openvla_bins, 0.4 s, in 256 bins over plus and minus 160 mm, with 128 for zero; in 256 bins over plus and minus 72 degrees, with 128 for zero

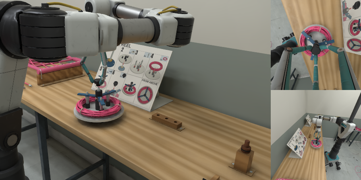R -155 -39 1103, -3 94 35, 100 0 7, 31, tips 0 -21 199, 19 11 199, -20 11 199. Camera 522, 2 -94 -35

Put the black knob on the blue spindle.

129 135 131 128 127 127 23 128 128 128 128 128 128 128 128 128
